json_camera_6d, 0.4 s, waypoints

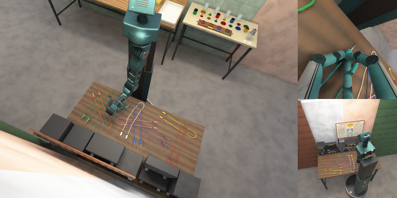R -260 42 1478, 47 -16 87, 88 20 -44, 8, tips 0 -15 152, 6 3 149, -13 7 152. Base. Camera 1374, 11 -47 -88
{"arm": {"position": [-0.260, 0.042, 1.478], "rotation": [0.106, -0.966, -0.234, 0.877, 0.202, -0.435], "gripper": 0.008, "thumb": [0.000, -0.015, 0.152], "index": [0.006, 0.003, 0.149], "middle": [-0.013, 0.007, 0.152]}, "base": [0.000, 0.000, 0.000]}

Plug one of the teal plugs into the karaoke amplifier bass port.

{"arm": {"position": [-0.257, 0.031, 1.455], "rotation": [0.100, -0.966, -0.240, 0.879, 0.199, -0.433], "gripper": 0.000, "thumb": [0.000, -0.010, 0.151], "index": [0.008, 0.004, 0.150], "middle": [-0.009, 0.004, 0.150]}, "base": [0.000, 0.000, 0.000]}
